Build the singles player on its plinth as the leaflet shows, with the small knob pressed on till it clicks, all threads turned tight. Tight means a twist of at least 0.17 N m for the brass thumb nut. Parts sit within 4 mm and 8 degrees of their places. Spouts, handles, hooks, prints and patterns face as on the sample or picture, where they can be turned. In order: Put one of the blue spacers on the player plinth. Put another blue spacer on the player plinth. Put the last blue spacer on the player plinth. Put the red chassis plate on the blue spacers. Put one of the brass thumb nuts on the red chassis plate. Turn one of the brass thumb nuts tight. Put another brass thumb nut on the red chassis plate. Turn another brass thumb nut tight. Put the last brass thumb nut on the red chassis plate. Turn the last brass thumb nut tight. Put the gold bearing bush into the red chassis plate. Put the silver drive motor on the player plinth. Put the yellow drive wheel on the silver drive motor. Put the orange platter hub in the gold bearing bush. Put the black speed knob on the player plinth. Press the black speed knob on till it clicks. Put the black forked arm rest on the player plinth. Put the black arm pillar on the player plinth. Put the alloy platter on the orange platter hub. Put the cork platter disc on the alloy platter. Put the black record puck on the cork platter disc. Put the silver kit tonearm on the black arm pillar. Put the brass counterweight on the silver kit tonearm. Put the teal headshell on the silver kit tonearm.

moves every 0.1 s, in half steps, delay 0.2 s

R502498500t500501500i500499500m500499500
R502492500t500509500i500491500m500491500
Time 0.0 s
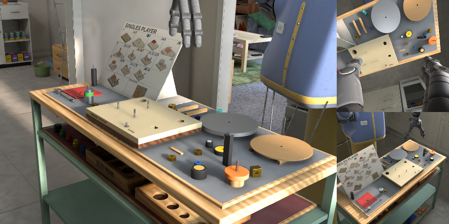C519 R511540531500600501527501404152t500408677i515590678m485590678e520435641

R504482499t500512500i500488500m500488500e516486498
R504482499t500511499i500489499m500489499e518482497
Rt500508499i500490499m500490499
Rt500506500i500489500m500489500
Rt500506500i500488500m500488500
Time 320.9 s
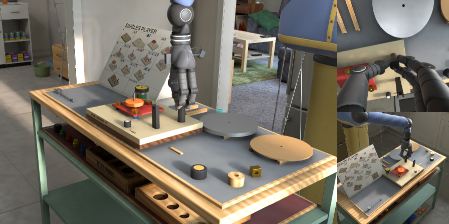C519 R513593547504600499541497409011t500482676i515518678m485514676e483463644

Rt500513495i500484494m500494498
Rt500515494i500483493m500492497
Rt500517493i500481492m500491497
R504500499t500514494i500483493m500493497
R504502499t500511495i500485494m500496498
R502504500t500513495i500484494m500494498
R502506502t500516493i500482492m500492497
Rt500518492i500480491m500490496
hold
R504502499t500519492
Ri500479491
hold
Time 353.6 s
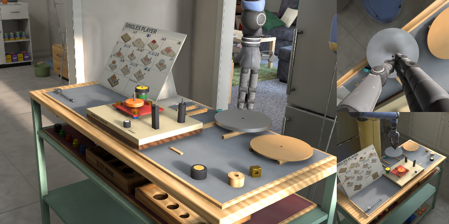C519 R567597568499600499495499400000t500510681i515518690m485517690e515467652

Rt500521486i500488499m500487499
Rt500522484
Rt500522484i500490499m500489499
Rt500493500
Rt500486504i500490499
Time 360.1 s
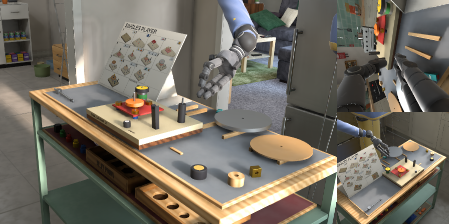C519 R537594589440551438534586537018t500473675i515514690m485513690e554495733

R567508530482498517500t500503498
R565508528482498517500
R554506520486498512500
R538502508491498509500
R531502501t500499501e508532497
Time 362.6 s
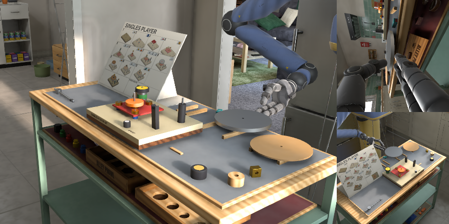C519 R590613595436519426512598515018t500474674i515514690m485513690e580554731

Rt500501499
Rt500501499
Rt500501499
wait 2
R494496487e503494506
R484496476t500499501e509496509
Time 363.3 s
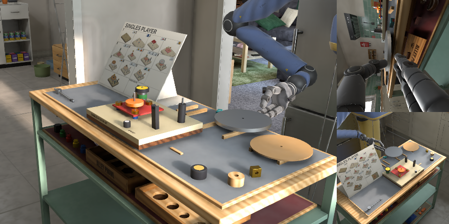C519 R590615595436519425512598515016t500475673i515514690m485513690e581554732

R482496472e514498510
R482496472t500498501e514498512
R482496474e514500510
R480496473e511500508
R480496473e502500502
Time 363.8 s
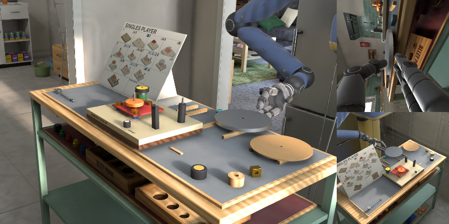C519 R585614589436519426512598515017t500474674i515514690m485513690e584555733

R480496473t500501500
R482496474
R482496476t500502499
R490496485
hold
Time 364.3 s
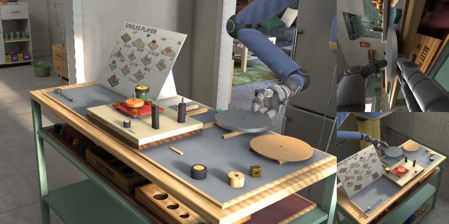C519 R580614582436519425512598515017t500474674i515514690m485513690e585557732

hold
Rt500512500
Rt500524494
Rt500523493
Rt500526488
Rt500526487
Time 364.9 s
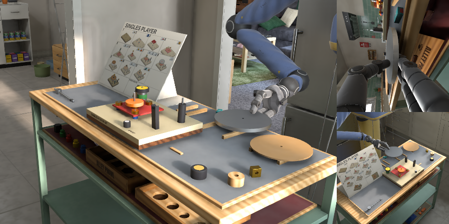C519 R578614581436519425512598514007t500485673i515515690m485514690e585558731

Rt500526486
Rt500526485
Rt500526484m500494499
Ri500494499
hold
hold
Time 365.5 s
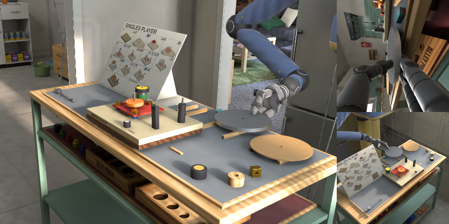C519 R578613581436517425511598513005t500492673i515520691m485519691e585558731

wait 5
R502496500500500502500
R504484499495498505500
R504468501489498510500
R504452501486500514500i500488498m500487498
R506444501482500515500t500519487i500483497m500483497e514500510
R506446501482500515500t500518488e525500516
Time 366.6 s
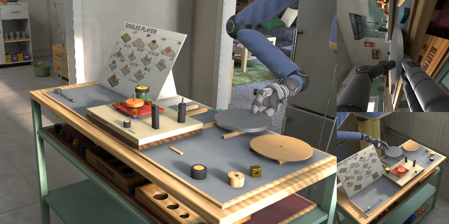C519 R578610581436511424507599509006t500498671i515527692m485526691e585558732

R504450501484500515500t500519487e527502516
R504462501486500512500t500519486i500477497e520502511
R504478499t500519487
hold
hold
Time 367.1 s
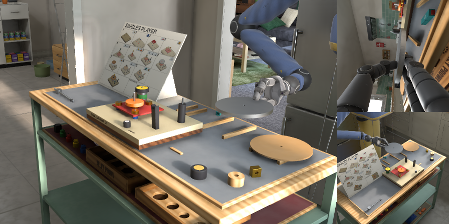C519 R579597581435495424496600497007t500503669i515533692m485532692e591559735

hold
hold
R492486499497502505500
R477476497
R463466494496504503500
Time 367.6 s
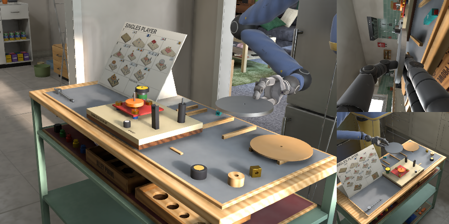C519 R579597581435494424496600496008t500503670i515534692m485533692e591559735

R454458493496508503500
R448454492497508505500
R442450493497508505500
R440450493497510505500
R438454493497510505500
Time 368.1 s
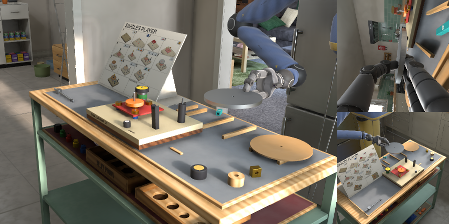C519 R568589580432494427495600496008t500505669i515535692m485534692e586555734

R436462494499510504500
R432468492499510504500
R430476493499510504500
R428484493499512504500e473494484
R428490491498512502500
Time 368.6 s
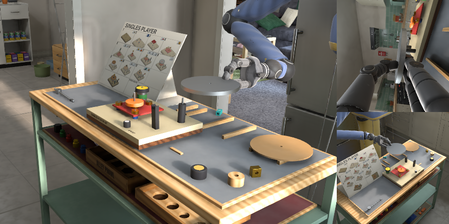C519 R550579578426494433494600498008t500504669i515535692m485534692e580552732

R428492491496512503500
R428494493497510505500
R428494493499510504500
R428492491501510504500
R428494493501512504500
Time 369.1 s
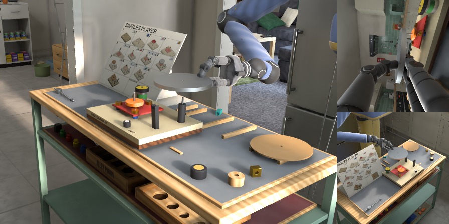C519 R529578576420494441494600499008t500505669i515535692m485534692e574552727

R428494493498512502500
R430496491498510502500
R432498492499510504500e479504479
R436504494499510504500e482508476
R448508494499508504500e491512481
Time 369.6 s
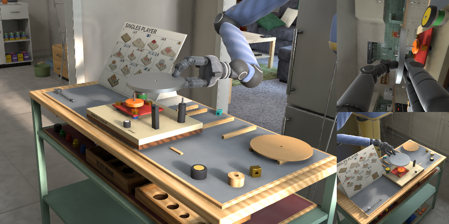C519 R508578574414495449494600501008t500504669i515535692m485534692e570554722

R463512496498506502500
R477512497498504502500
R486506498
R494498499499502504500
hold
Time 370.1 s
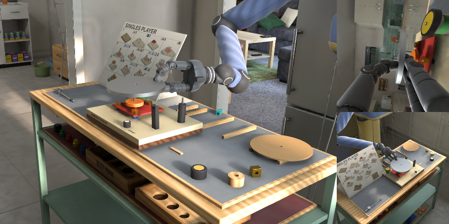C519 R494582573411495454494600501008t500505669i515535692m485535692e567557717

R504494499
hold
R504494499499500506500
hold
hold
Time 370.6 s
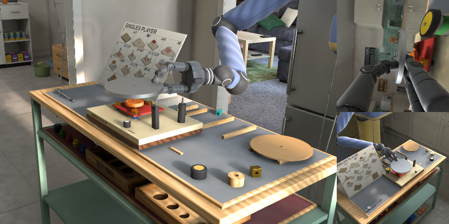C519 R493583573411495455494600502008t500505669i515536692m485535692e567557716

hold
hold
R502492500
hold
R502492500497500507500
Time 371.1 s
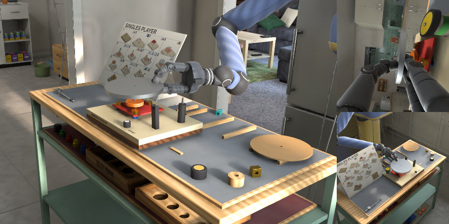C519 R493583573411495455493600502008t500504669i515535692m485535692e567558716

hold
R504492499
hold
R504498499495500505500
R504506497491500505500
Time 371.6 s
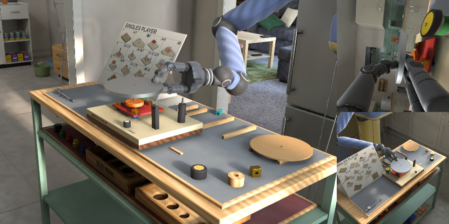C519 R493582573411494455492600502008t500505669i515536692m485535692e567558716

R506512497
R506514497495500505500
R504516499
R502516500
R502512500
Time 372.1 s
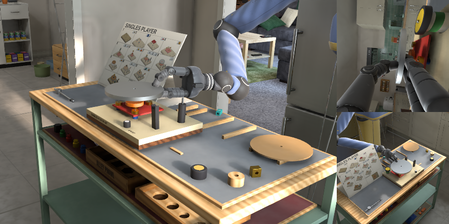C519 R494586572411492455492600498008t500504669i515535692m485535692e569561714

hold
hold
hold
hold
hold
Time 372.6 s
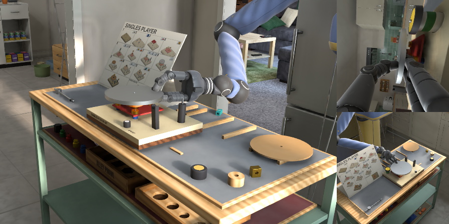C519 R493589573411492455492600498008t500505669i515536692m485535692e570563714

Rt500473514i500499500m500499500
Rt500466514i500499500m500499500
Rt500472510
Rt500482501i500499500
Rt500484499i500499500m500498500
Rt500484498
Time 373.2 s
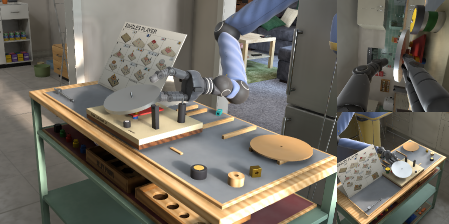C519 R493589572411490455491600497040t500475682i515537692m485536692e570563714

Rt500480498
hold
hold
R509496503
R515496506
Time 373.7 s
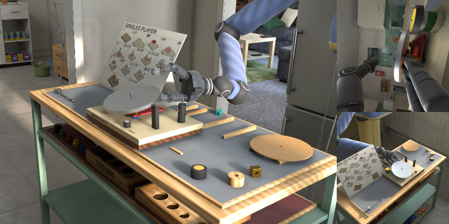C519 R493589573411490455490599497065t500450680i515537692m485537692e570563713

R517496507
R517498505
R517498505t500499500
R517498505
R515500506500500498500
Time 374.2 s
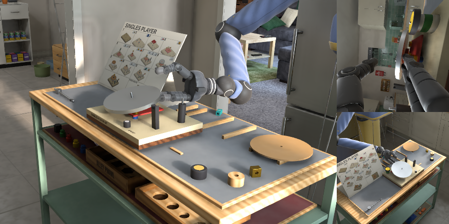C519 R497589574411490455490599497066t500448680i515537692m485536692e571563715

R515502506
R515502506
R515506506502500498500
R511510504
R509510503
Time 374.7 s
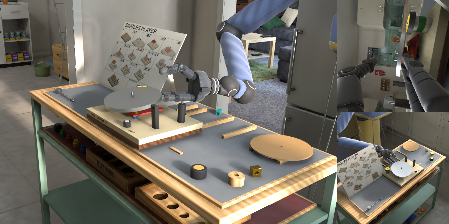C519 R500590576411491455492600497066t500447680i515536692m485536692e572563716

R508510501
R508510501
hold
R506498501
R513496506t500505499
